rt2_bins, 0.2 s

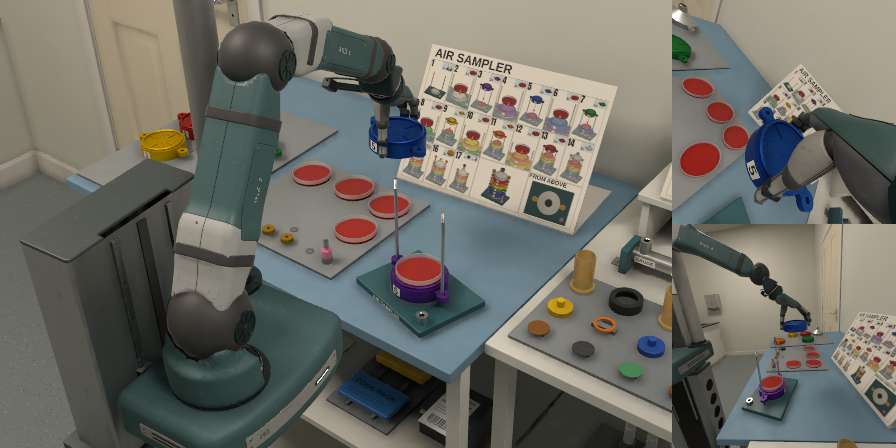R -32 611 251, 0 1 -100, -13 99 1, 96, tips 15 -1 126, 21 114 118, 4 114 121. Base. Camera 774 -663 1085, -50 66 -56, 82 57 -6

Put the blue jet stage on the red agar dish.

0 127 128 128 128 128 128 28 128 128 128 128 128 128 128 128 128 160 128 123
